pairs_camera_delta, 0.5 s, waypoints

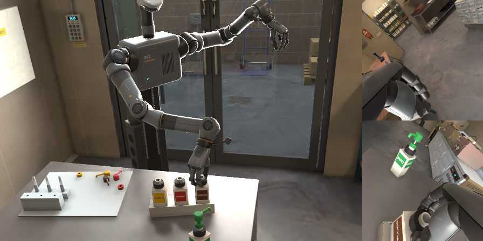R 83 243 1525, 8 90 43, -59 39 -71, 37, tips 17 19 123, 26 72 125, 6 73 124, -13 42 57. L 500 -378 1919, 7 90 44, -87 -16 46, 5, tips 17 -36 124, 24 -57 125, 6 -57 125, -13 -40 67. Base. Camera 1906, -7 -90 -43

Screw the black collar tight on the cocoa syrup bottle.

R: position x=+0 y=+0 z=+0 rotation rx=-2.0 ry=-26.0 rz=-12.7 grip=+9 thumb thumb_x=+0 thumb_y=-5 thumb_z=+0 index index_x=+1 index_y=+6 index_z=+0 middle middle_x=+0 middle_y=+7 middle_z=+0 ring ring_x=+0 ring_y=+0 ring_z=+1 | L: position x=+0 y=+0 z=+0 rotation rx=+0.1 ry=+0.2 rz=-0.6 grip=+1 thumb thumb_x=+0 thumb_y=+0 thumb_z=+0 index index_x=+0 index_y=+0 index_z=+0 middle middle_x=+0 middle_y=+0 middle_z=+0 ring ring_x=+0 ring_y=+0 ring_z=+0 | base forward=+0 left=+0 turn_left=+0.0
